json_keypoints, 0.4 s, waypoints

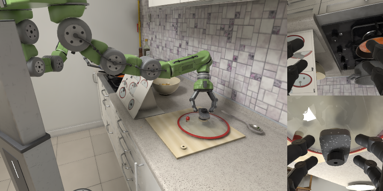R 480 -576 992, -42 -22 -88, 46 -89 0, 58, tips 19 -37 147, 18 37 147, -18 37 146, -18 -37 147. L 554 278 1132, 32 -36 -88, 75 66 0, 90, tips 19 52 147, 18 -54 146, -18 -53 147, -18 53 146. Base. Camera -362 -806 1429, 75 53 -39, 56 -83 -3
{"right": {"points": [531.2, -549.4, 1097.7, 462.3, -541.7, 992.3, 498.4, -610.8, 992.5], "thumb": [18.8, -36.8, 146.6], "index": [18.4, 37.2, 146.5], "middle": [-18.4, 36.9, 146.4], "ring": [-18.4, -36.7, 146.7]}, "left": {"points": [515.8, 320.7, 1237.2, 595.2, 314.1, 1131.9, 512.5, 241.6, 1131.6], "thumb": [19.0, 52.4, 146.9], "index": [18.4, -53.6, 146.2], "middle": [-18.4, -52.5, 146.8], "ring": [-18.4, 52.7, 146.4]}, "base": [0.0, 0.0, 0.000]}

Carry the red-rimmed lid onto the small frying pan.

{"right": {"points": [531.3, -549.3, 1097.7, 465.8, -548.2, 992.3, 495.1, -604.3, 992.5], "thumb": [18.8, -28.9, 146.6], "index": [18.4, 29.4, 146.6], "middle": [-18.4, 29.1, 146.4], "ring": [-18.4, -28.8, 146.7]}, "left": {"points": [516.0, 320.8, 1237.1, 595.3, 314.1, 1131.8, 512.7, 241.7, 1131.5], "thumb": [18.9, 52.5, 146.9], "index": [18.4, -53.3, 146.3], "middle": [-18.4, -52.5, 146.4], "ring": [-18.4, 53.0, 146.4]}, "base": [0.1, 0.1, 0.000]}
